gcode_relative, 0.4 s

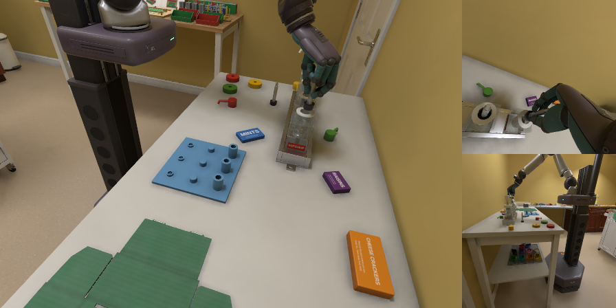R 624 -130 1053, 0 0 -100, 94 -34 0, 4, tips 16 37 125, 24 56 125, 6 57 126, -10 41 61, -22 40 56. Base. Camera 582 -708 1289, -18 76 -63, 96 28 7

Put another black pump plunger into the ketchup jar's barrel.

G91 G1 X-2.3 Y-1.4 Z-3.2 A1.9 B-0.9 C0.0 S0.0
